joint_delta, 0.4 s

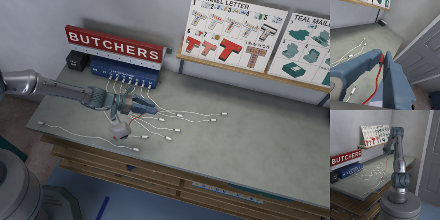R joints 57 27 105 50 -29 131, 354 -668 308, 15 -92 -36, -95 -23 20, 10. Torso joints 167. Base. Camera -294 -729 1255, 57 1 -82, 12 -99 7

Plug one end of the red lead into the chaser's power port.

R463368544554588394490
